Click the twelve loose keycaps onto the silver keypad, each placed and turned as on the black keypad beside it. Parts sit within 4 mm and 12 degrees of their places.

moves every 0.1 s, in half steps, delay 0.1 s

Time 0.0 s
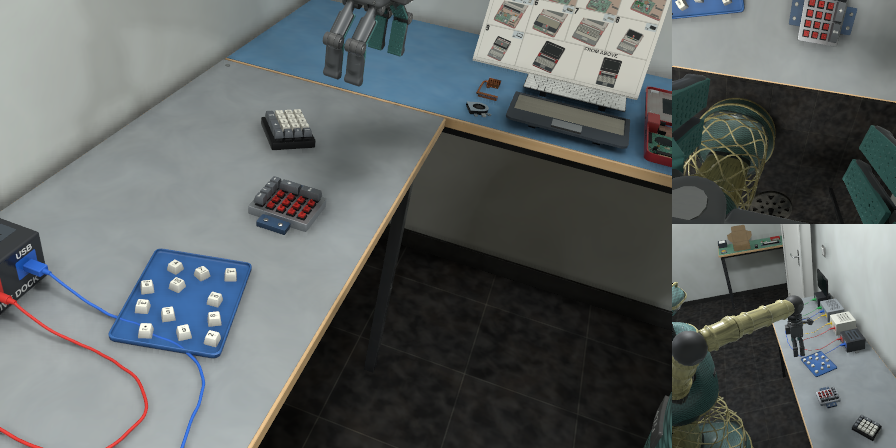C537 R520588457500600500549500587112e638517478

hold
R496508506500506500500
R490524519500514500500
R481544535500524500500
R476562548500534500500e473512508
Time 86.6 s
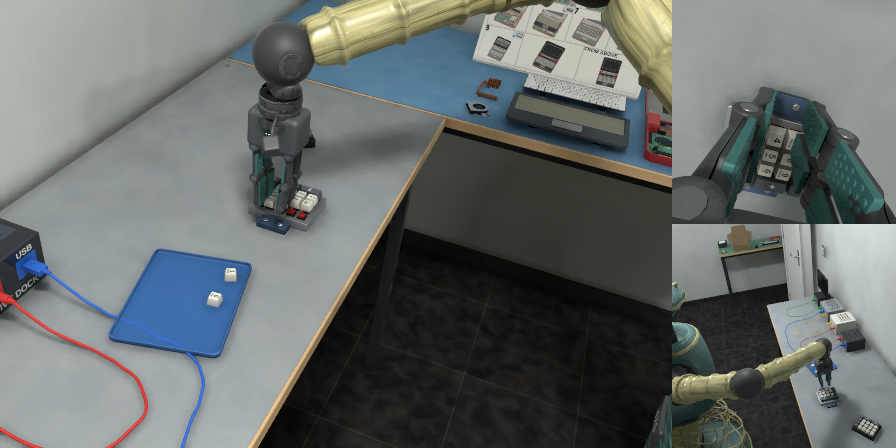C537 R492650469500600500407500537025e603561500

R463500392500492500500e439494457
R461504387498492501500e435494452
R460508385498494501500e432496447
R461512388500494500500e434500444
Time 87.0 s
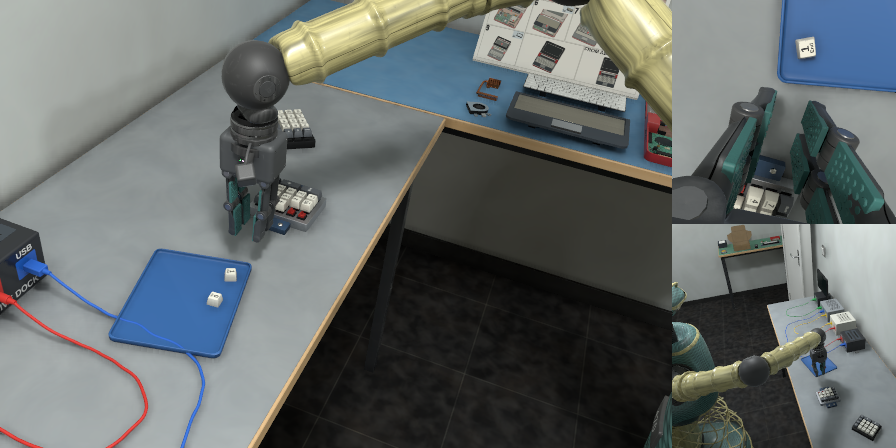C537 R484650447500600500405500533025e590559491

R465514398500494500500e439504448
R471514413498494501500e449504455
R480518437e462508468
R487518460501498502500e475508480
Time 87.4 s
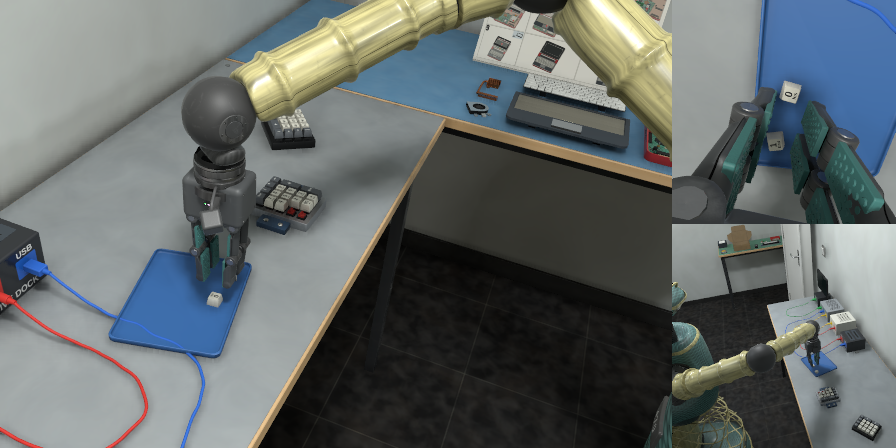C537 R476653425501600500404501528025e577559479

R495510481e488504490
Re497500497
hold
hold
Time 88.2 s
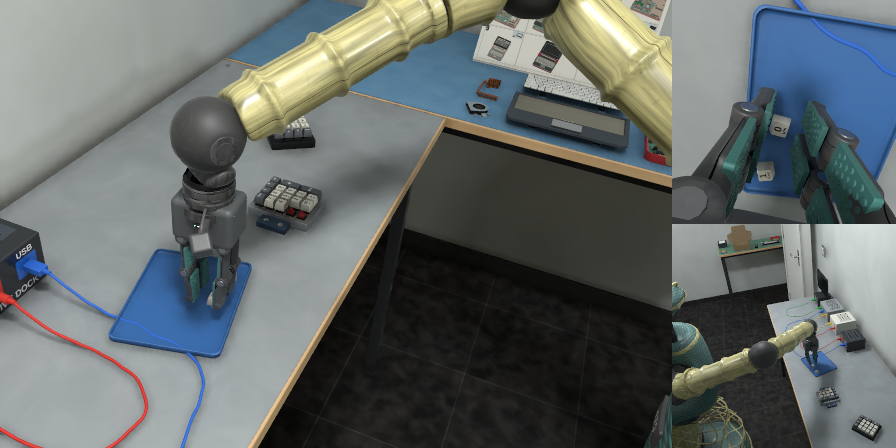C537 R474656419500600500404500527025e573560476

R497526499
R499516498
R502508499
hold
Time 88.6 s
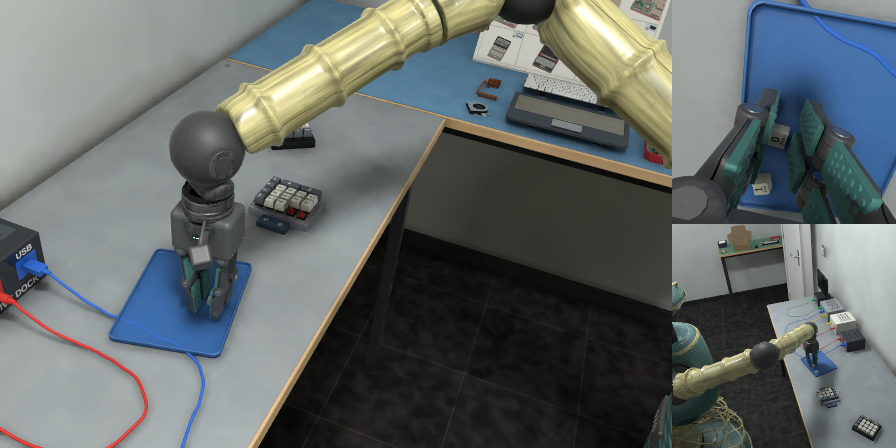C537 R474660419500600500404500527020e572562476

R500500500
hold
R500498500500500500490
hold
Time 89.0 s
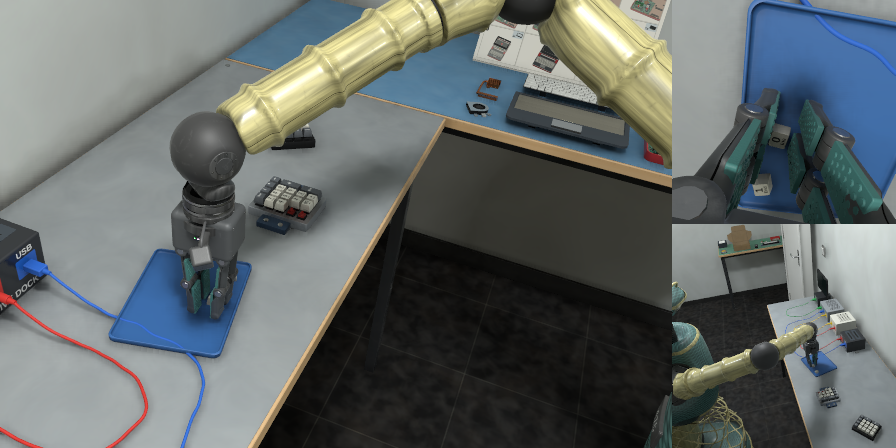C537 R474660419500600500404500527019e572562476

hold
hold
R501498497
R501482497500500500496
R500468500500502500505
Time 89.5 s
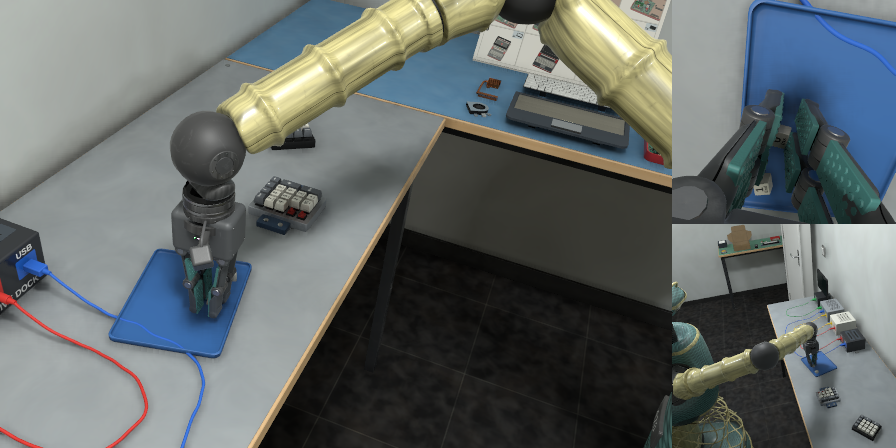C537 R474660419500600500404500527014e572562476

R504468509500514500500
R509478518500528500500e518486508
R516484530500548500500e524482512
R521484539499564498500e530472510
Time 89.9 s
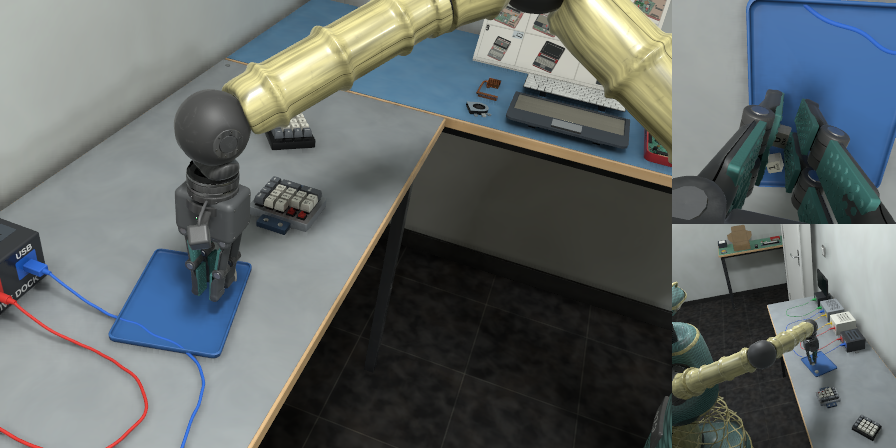C537 R476654423500600500412500547014e576557477

R525482544499574498500e535464508
R528486549500580500500e537462507
R526488552500582500500e536462505
R528490549500584500500e535462502
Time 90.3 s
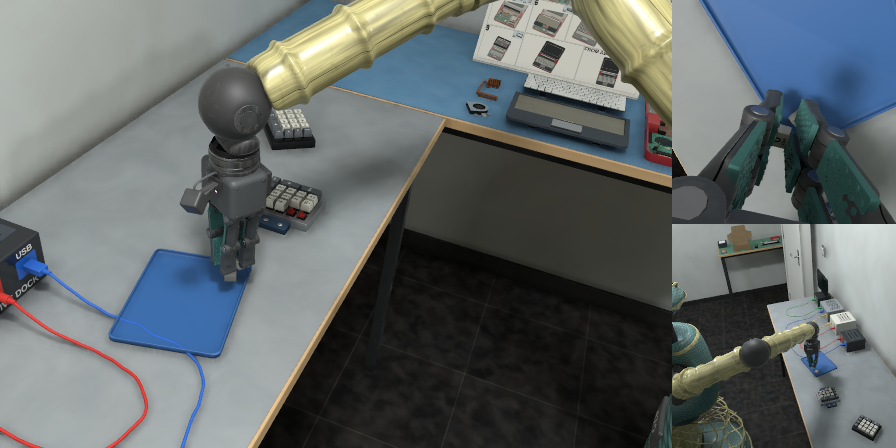C537 R481651432500600500446500584014e582551479

R528490549501584497500e534464500
R526492550499584498500e531464497
R526494550500584500500e530464495
R528496549502582499500e529466493
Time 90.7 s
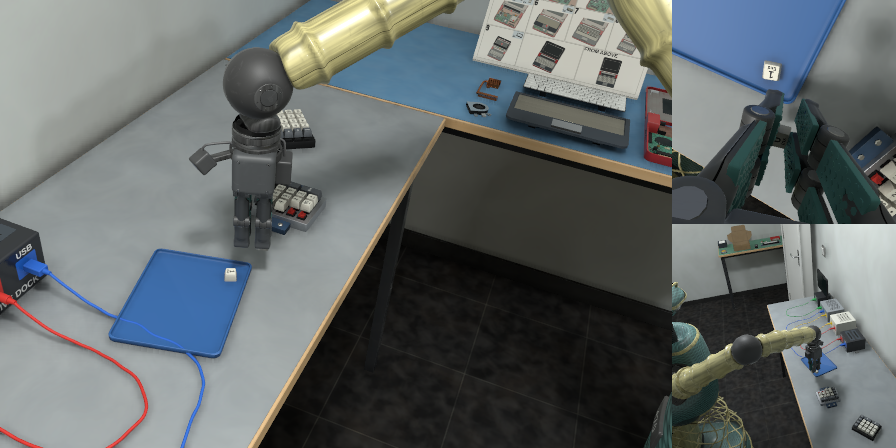C537 R488649445500600499514501599014e592541479

R528496551502582499500e528466489
R526496550500582500500e525466488
R528498549499584498500e523468487
R528500549499584498500e520468484
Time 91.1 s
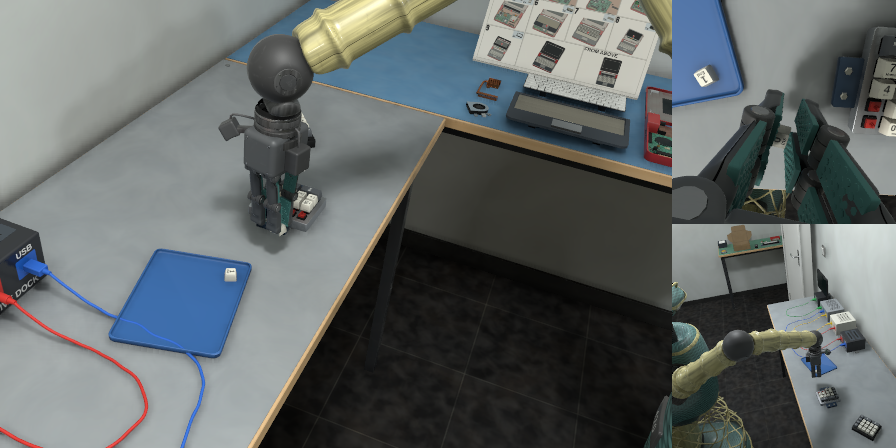C537 R494648456500600499570500571014e598534477

R526502550502582499500e518468480
R526502550502582499500e515470477
R528502549500582500500e512472476
R528504549500582500500e510472477
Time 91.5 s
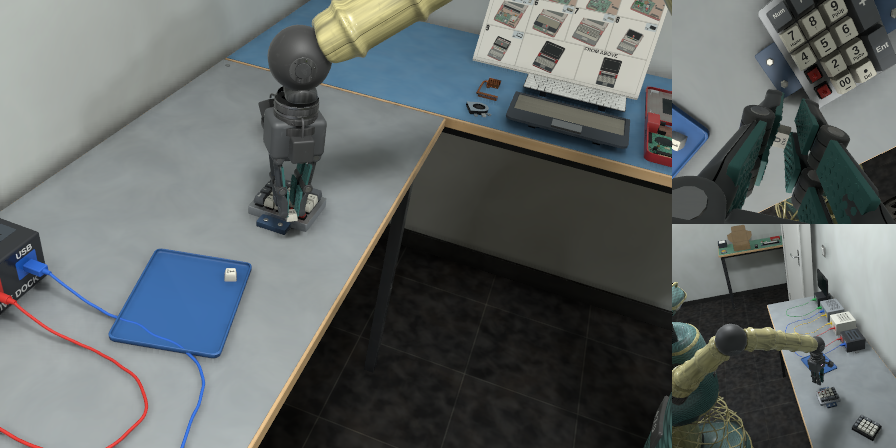C537 R500649467500600500599500516014e602527472

R524506545502574499500e504478477
R521508537501562497500
R514508527499544498500
R509508518500530500500
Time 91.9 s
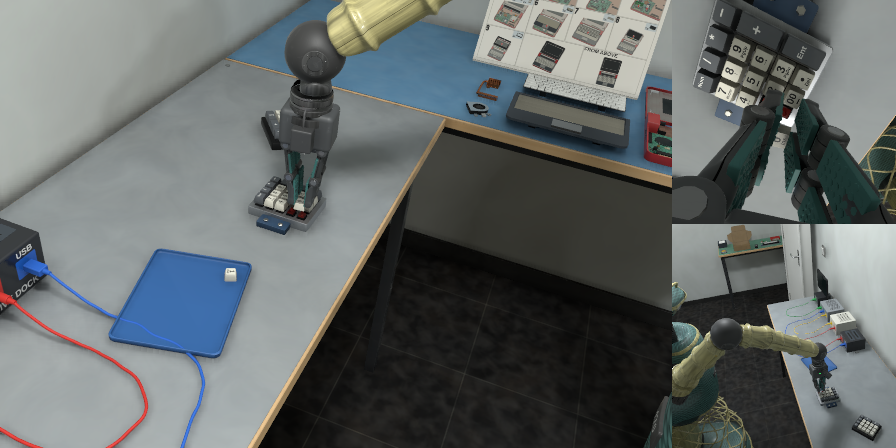C537 R504650475500600500596500473014e602524469

hold
R502502499502504499500
hold
R500498500500500500500
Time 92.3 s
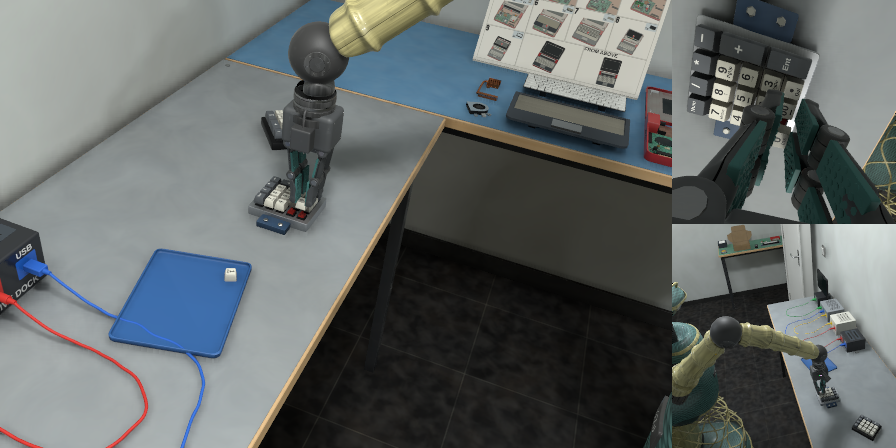C537 R505651476500600500593500463014e602523467

R500500500
R500508500
R500516500
R500518500
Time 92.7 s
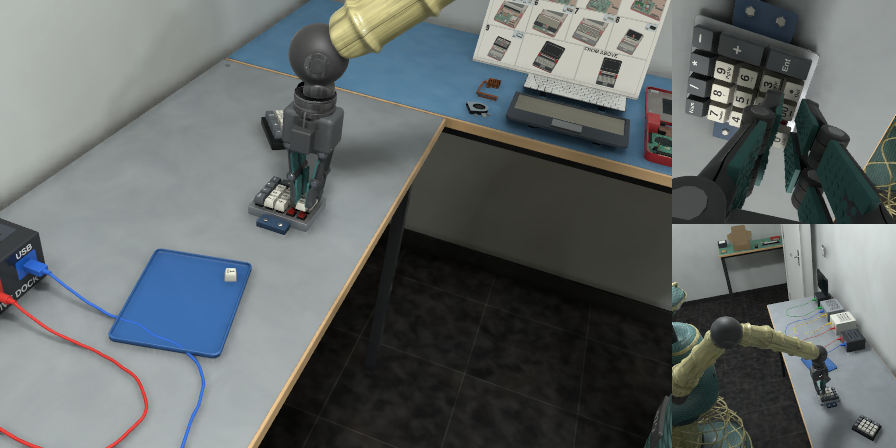C537 R505652476500600500593500463014e601523467

R500516500
R500508500
hold
hold
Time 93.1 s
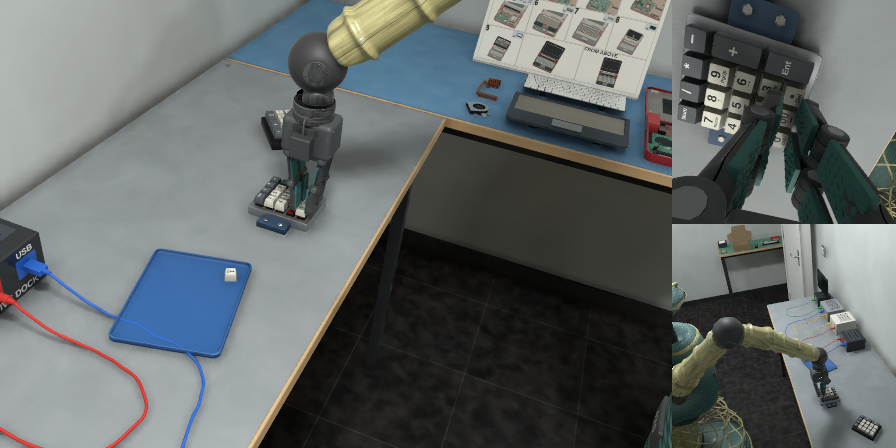C537 R505655476500600500593500463014e600525467

hold
R500500500500500500510
R500500500500500500506
hold
hold
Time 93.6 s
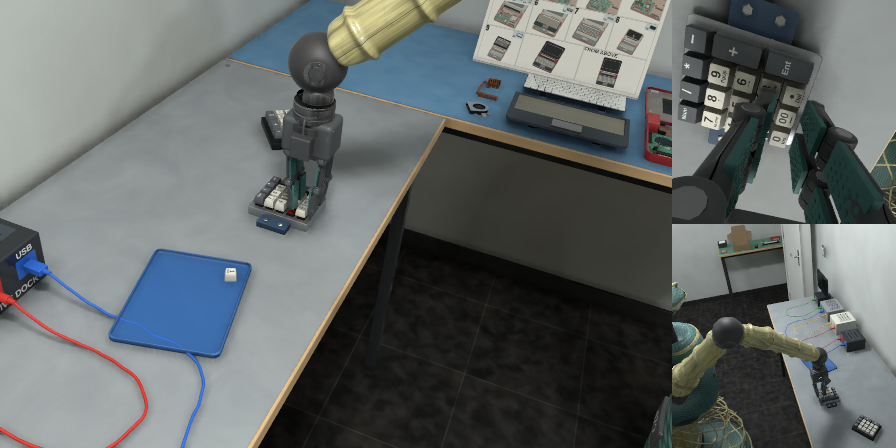C537 R505655476500600500593500463020e600524467

R501498497
R501492497
R501488487e506494498
R500488468e503490490
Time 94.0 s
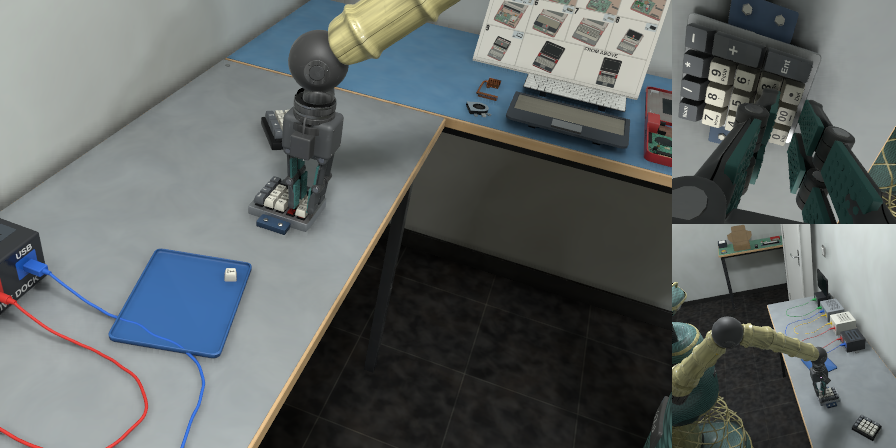C537 R505654475500600500593500463020e601524467

R501494459
R501500463
R501506476
R501514491
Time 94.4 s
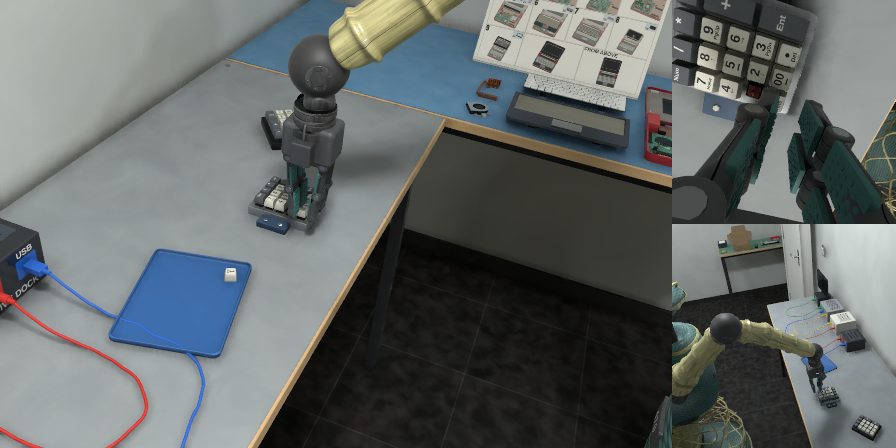C537 R505653468500600500593500463020e600522464

R501524497
R503536497
R507538495
R507536495
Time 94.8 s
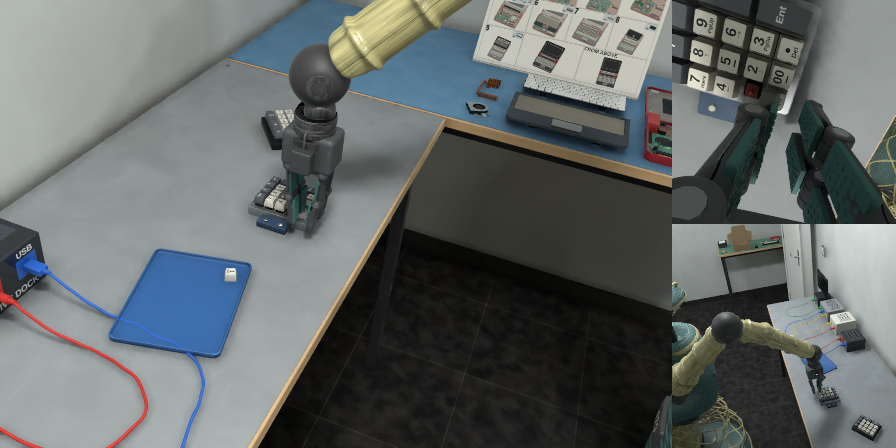C537 R505656468498600502593502463020e598522462

hold
R507536495
hold
R507514495e503516525
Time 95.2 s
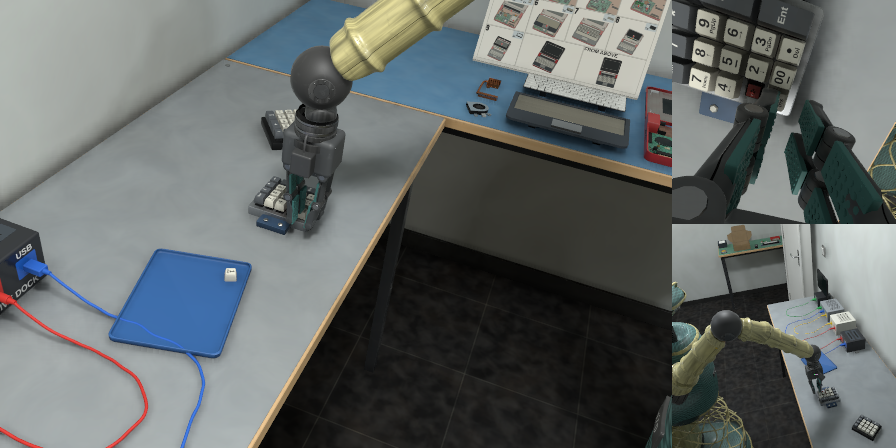C537 R505656468498600503593503464020e597521461

R504480499
R492460490492496497500
R477460474496488500500
R455480451499476498500e474512495
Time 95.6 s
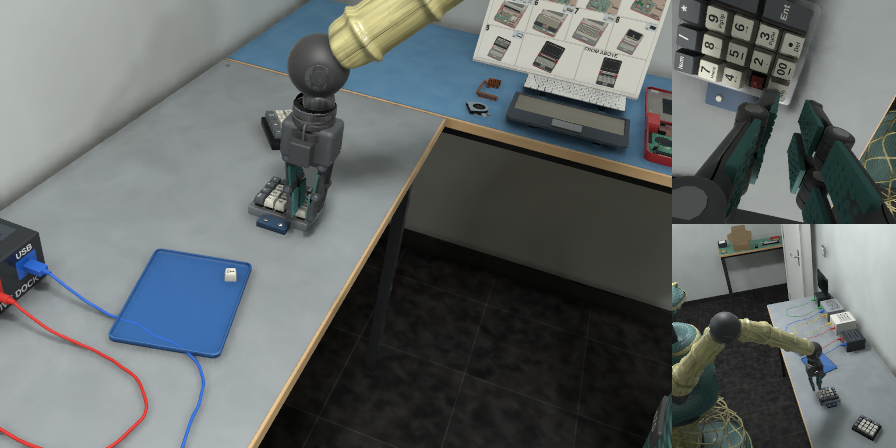C537 R504650465499600500595501467020e600521462

R426498425499462498500e446526487
R413512411500454500500e430536480
R412520403500452500500e422544476
R425524417498460501500
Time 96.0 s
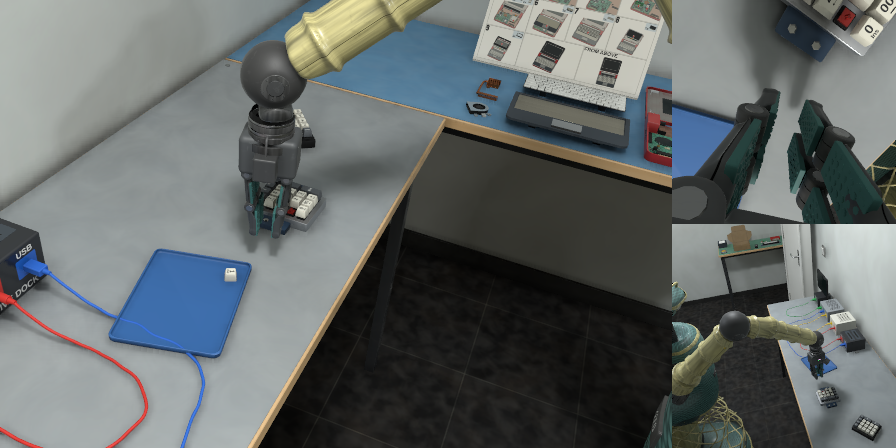C537 R486651447501600500600499499020e586528458

R450524447498472501500
R475518473499484503500
R492508490
hold
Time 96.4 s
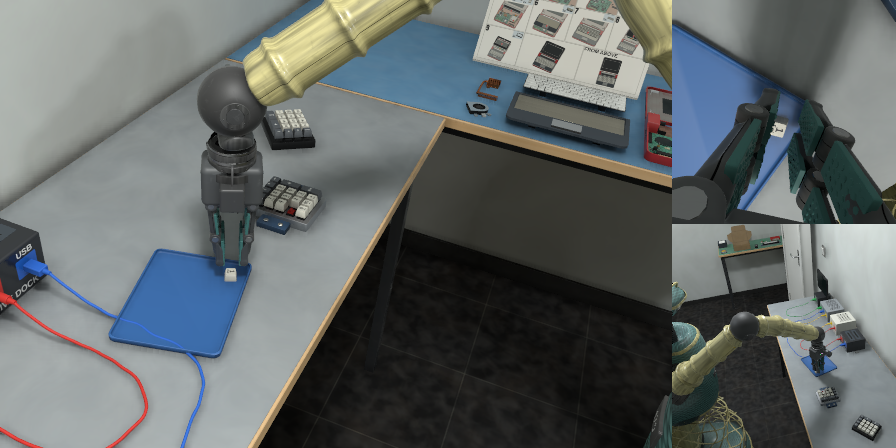C537 R479655440500600500599500513020e579533456

hold
hold
R499512498
R499526498
R497526499
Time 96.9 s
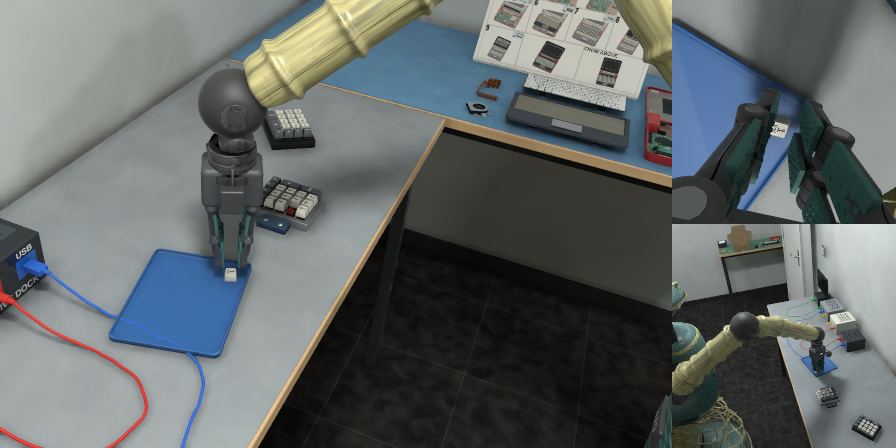C537 R479657440500600500599500513020e577534456

R500516500
R502506499
hold
hold
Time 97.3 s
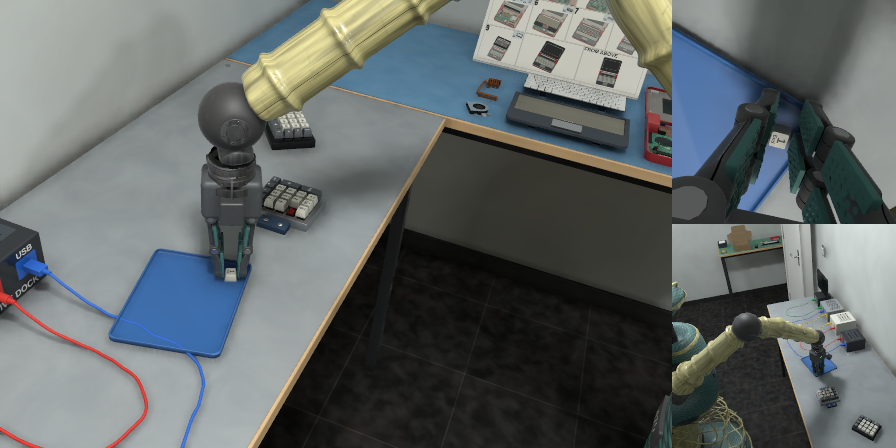C537 R479660440500600500599500512020e577535455

R500500500500500500490
hold
hold
hold
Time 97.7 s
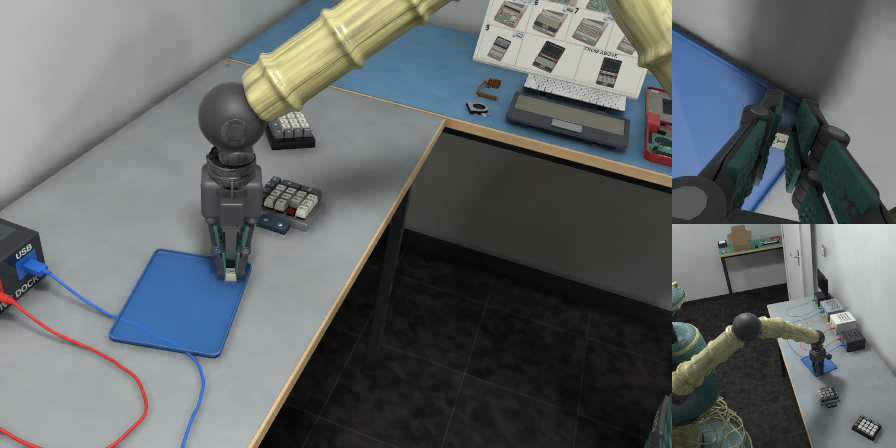C537 R479660440500600500599500512014e577535455

R499490498
R499474498502500499496e510492503
R501466504502492499505e516492509
R506472510500480500500
R511480517498462501500
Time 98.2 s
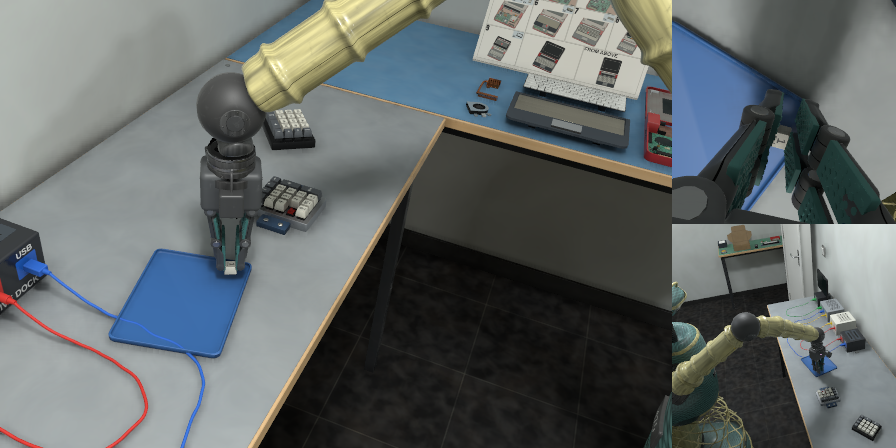C537 R479655440500600500599500517014e580533457

R513482523500442500500
R518482530500428500500e531518559
R521484533500422500500e535524568
R522486534500418500500e536528566
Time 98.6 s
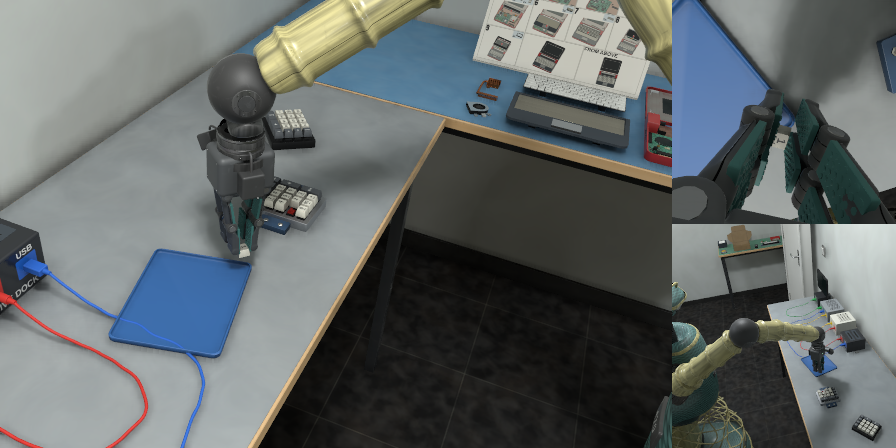C537 R482652445500600500585500553014e585535466

R522490534500416500500e534530562
R521492533500416500500e533530558
R521492533500416500500e532530554
R522496534500416500500e531534552
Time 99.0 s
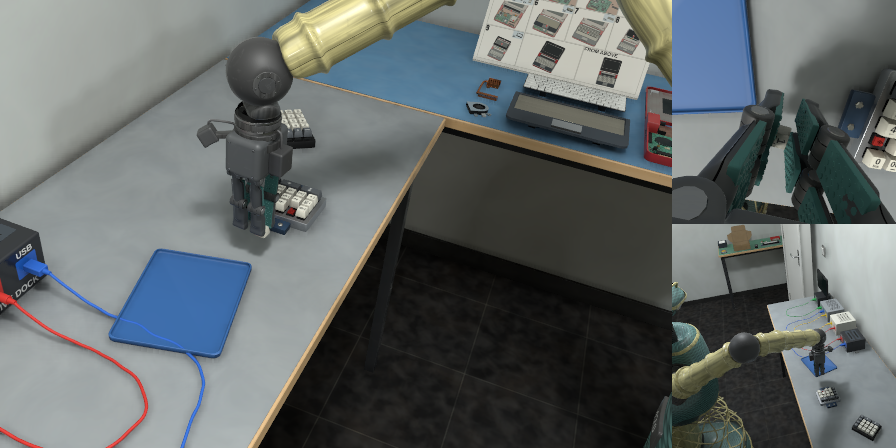C537 R487649453500600500530500595014e594543482

R520498535502416499500e531534548
R520498535502416499500e531534546
R521500533500416500500e530534544
R522502534500416500500e531534542
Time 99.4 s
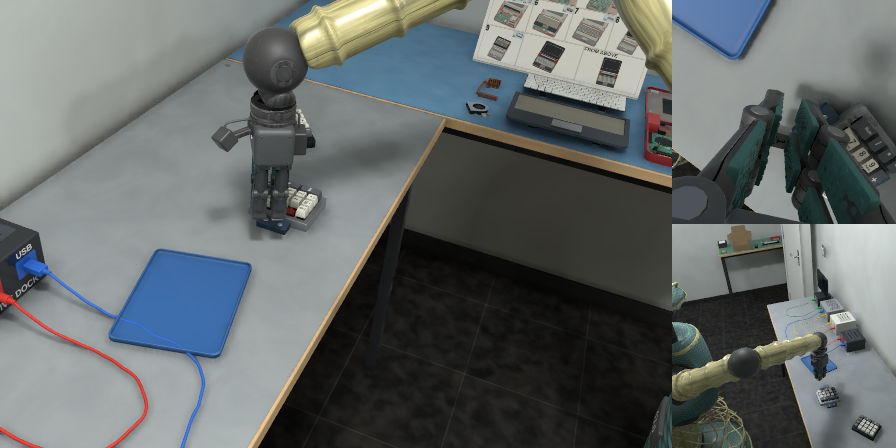C537 R492649461500600500467500595014e601550493

R522504534500416500500e530534540
R520506531500422500500e529532536
R517506528500430500500e524528529
R512510521500444500500e517524521
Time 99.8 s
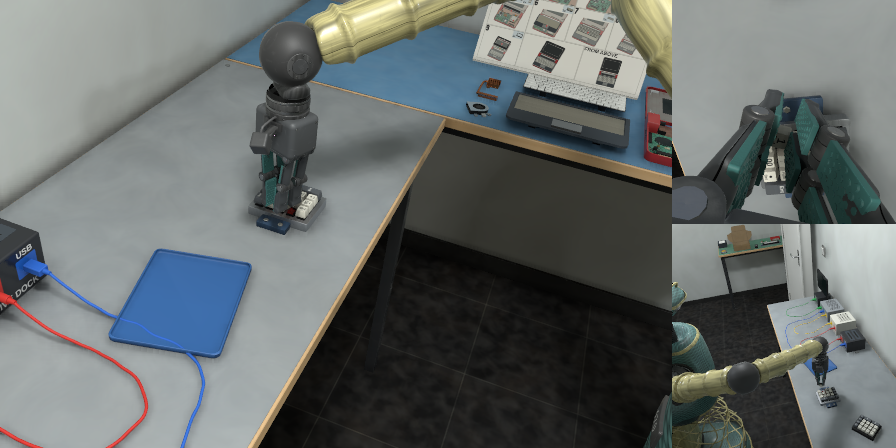C537 R497649468500600500419500559014e608557501

R508510516500462500500e512518515
R505508509500478500500e507508508
Re501504504
hold
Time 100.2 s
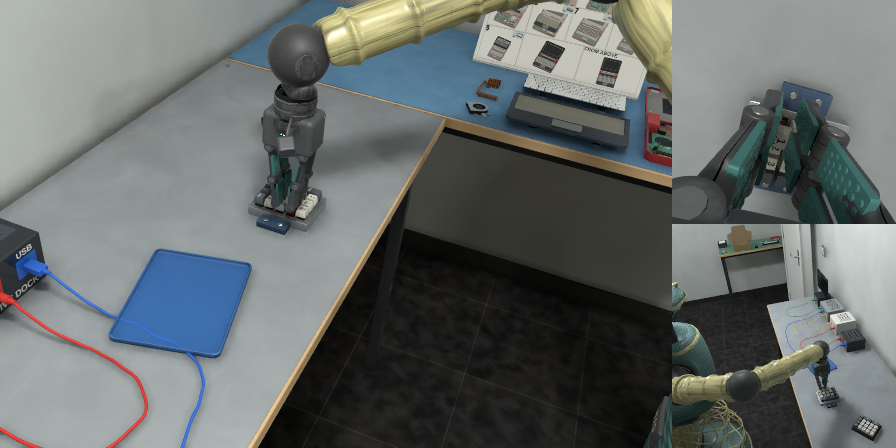C537 R498651471500600499407500537014e609560503

hold
hold
R499510498
R499518498500502500500
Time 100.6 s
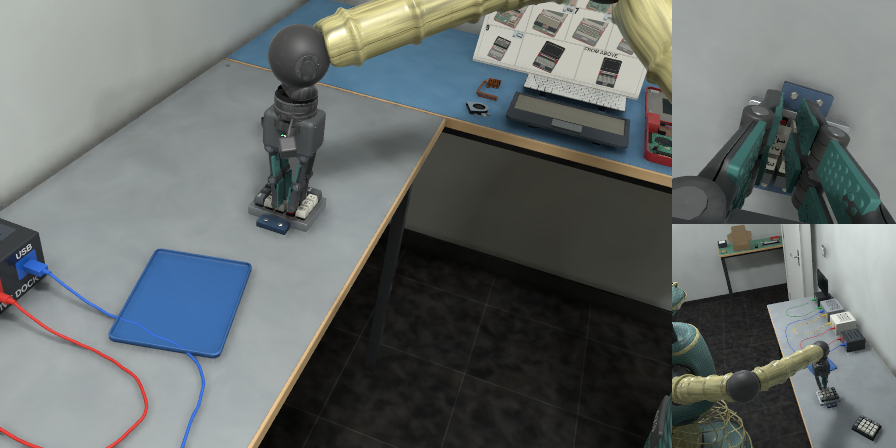C537 R498652471500600499407500537014e609560503

R500520500
R500514500
R501508497
hold
